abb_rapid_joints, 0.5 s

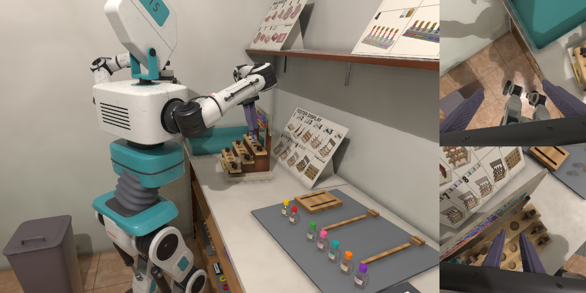R joints 112 19 -107 74 -77 98 -40, 533 -165 1027, 1 -26 -97, -100 -3 0, 29. L joints 128 60 -97 116 -61 105 -91, 351 266 1116, 0 0 -100, 51 -86 0, 128. Torso joints 358. Base. Camera -528 -825 1407, 72 59 -36, 63 -78 -1
T_ROB_R: MoveAbsJ [111.7,18.8,-107.3,74.4,-77.3,97.9,-40.0], vmax, fine, tool0;
T_ROB_R: g_MoveTo 29.5;
T_ROB_L: MoveAbsJ [128.4,60.5,-97.0,116.0,-61.0,105.1,-91.3], vmax, fine, tool0;
T_ROB_L: g_MoveTo 128.0;
Set_torso [358.4];
Set_base [0.0,0.0,0.0];

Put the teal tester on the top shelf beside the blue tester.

T_ROB_R: MoveAbsJ [118.8,39.4,-107.9,104.7,-75.2,99.2,-27.8], vmax, fine, tool0;
T_ROB_R: g_MoveTo 39.5;
T_ROB_L: MoveAbsJ [128.3,60.5,-97.0,116.1,-61.1,105.0,-91.3], vmax, fine, tool0;
Set_torso [359.3];
